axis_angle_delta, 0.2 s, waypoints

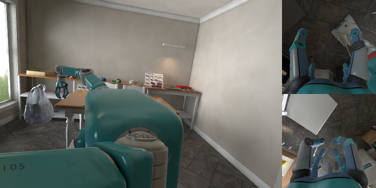R 305 -802 193, -1 1 -100, 95 -32 -1, 31, tips 0 -22 123, 22 0 123, 0 22 123, -22 0 123. L 399 134 246, 0 0 -100, 0 -100 0, 126, tips 0 73 123, 73 0 123, 0 -73 123, -73 0 123. Base. Camera 154 489 509, -36 -91 -19, -93 35 12

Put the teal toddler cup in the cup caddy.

right position: 0.0 0.1 0.1; rotation: -0.16 -0.98 0.10 0.1; gripper: 3.1; thumb: 0.0 0.0 0.0; index: 0.0 0.0 0.0; middle: 0.0 -0.1 0.0; ring: 0.2 0.0 0.0
left position: -0.3 0.1 0.1; rotation: -0.10 -0.99 -0.03 0.2
base: -7.0 -0.9 5.7
